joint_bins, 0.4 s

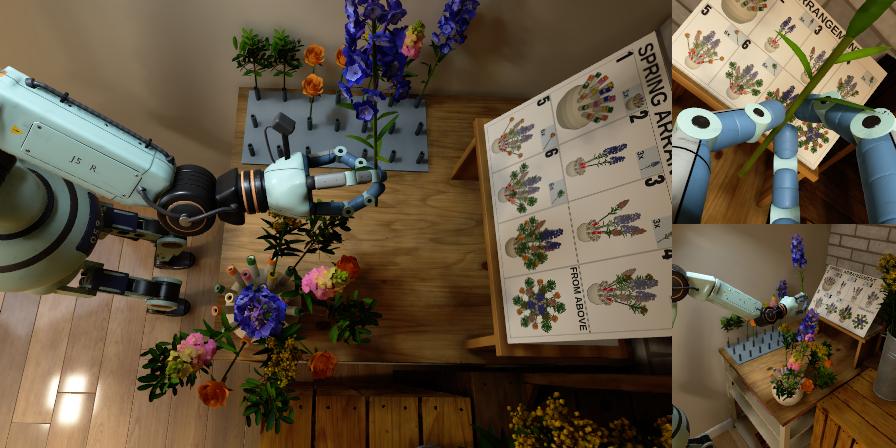R joints 15 10 106 -38 -43 113, 661 -70 415, 99 17 -1, 17 -97 16, 10, tips 0 -8 144, 12 9 147, -13 9 147. Torso joints 204. Base. Camera 589 -324 955, 4 32 -95, 100 1 4

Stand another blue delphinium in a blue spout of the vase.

161 116 167 108 86 123 0 128 128 128 128 128 128 128 128 128 128 128 128 128
